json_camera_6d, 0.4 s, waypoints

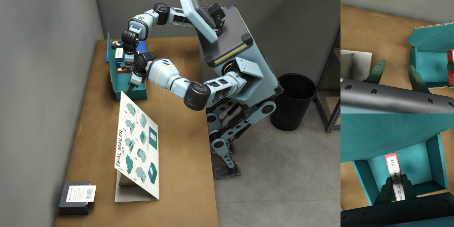R -231 -246 1859, -13 68 72, -6 -73 68, 24. L -206 -129 1678, -46 56 69, 8 -75 66, 56. Base. Camera 1323, -4 -68 -74
{"right": {"position": [-0.231, -0.246, 1.859], "rotation": [-0.990, -0.048, -0.134, -0.056, -0.733, 0.678], "gripper": 0.024}, "left": {"position": [-0.206, -0.129, 1.678], "rotation": [-0.883, -0.360, -0.301, 0.078, -0.745, 0.662], "gripper": 0.056}, "base": [0.000, 0.000, 0.000]}

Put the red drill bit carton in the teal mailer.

{"right": {"position": [-0.228, -0.155, 1.869], "rotation": [-0.984, -0.007, -0.180, -0.118, -0.729, 0.674], "gripper": 0.021}, "left": {"position": [-0.206, -0.129, 1.678], "rotation": [-0.883, -0.360, -0.302, 0.078, -0.746, 0.662], "gripper": 0.056}, "base": [0.000, 0.000, 0.000]}
